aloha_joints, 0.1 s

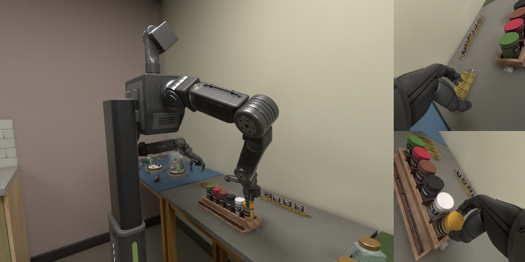R joints 38 75 -96 114 -6 -22 72, 338 -285 923, 1 -1 -100, 87 49 0, 38, tips 11 13 104, 20 65 105, 5 64 105, -8 36 47, -18 35 43. L joints -16 25 -13 121 -156 61 172, 373 167 957, 0 0 -100, -87 50 0, 45, tips 13 -10 105, 20 -68 105, 6 -68 106, -9 -34 55, -18 -33 50. Torso joints 938. Base. Camera -328 -899 1341, 55 83 -11, 83 -56 -3
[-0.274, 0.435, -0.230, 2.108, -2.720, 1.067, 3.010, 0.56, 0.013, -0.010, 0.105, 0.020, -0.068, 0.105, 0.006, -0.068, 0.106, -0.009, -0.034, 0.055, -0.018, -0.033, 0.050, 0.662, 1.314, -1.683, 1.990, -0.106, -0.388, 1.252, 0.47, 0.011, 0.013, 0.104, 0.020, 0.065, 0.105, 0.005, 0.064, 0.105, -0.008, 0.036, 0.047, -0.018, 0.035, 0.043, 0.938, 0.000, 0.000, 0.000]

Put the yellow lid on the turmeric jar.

[-0.274, 0.435, -0.230, 2.108, -2.720, 1.067, 3.010, 0.56, 0.013, -0.010, 0.105, 0.020, -0.067, 0.105, 0.006, -0.069, 0.105, -0.009, -0.034, 0.056, -0.018, -0.032, 0.050, 0.653, 1.307, -1.679, 1.981, -0.117, -0.386, 1.260, 0.29, 0.014, 0.038, 0.098, 0.018, 0.052, 0.102, 0.006, 0.052, 0.101, -0.009, 0.036, 0.047, -0.018, 0.035, 0.042, 0.938, 0.000, 0.000, 0.000]
